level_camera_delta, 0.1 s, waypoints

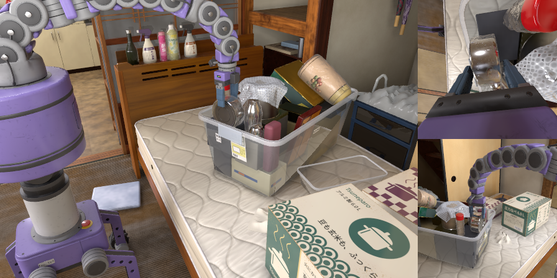R 53 462 1164, 0 100 0, 66 0 75, 69. Base. Camera 827, -2 48 88, 100 4 0

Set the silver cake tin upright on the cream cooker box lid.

R499500500500500500493
